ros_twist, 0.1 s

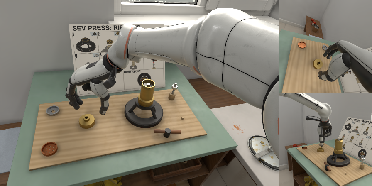R 797 74 93, -2 0 -100, 70 72 -1, 73, tips 21 20 177, 33 113 178, 9 115 178, -14 57 93, -30 56 84. Camera 343 163 559, 64 -40 -65, -46 -88 10

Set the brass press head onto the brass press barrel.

twist: {linear: {x: 0.006, y: 0.041, z: -0.062}, angular: {x: -0.05, y: -0.03, z: 0.06}}
gripper: {position: 0.076}
thumb: {thumb_x: 0.000, thumb_y: 0.000, thumb_z: 0.000}
index: {index_x: 0.000, index_y: 0.000, index_z: 0.000}
middle: {middle_x: 0.000, middle_y: 0.000, middle_z: 0.000}
ring: {ring_x: 0.000, ring_y: 0.000, ring_z: 0.000}
little: {little_x: 0.000, little_y: 0.000, little_z: 0.000}
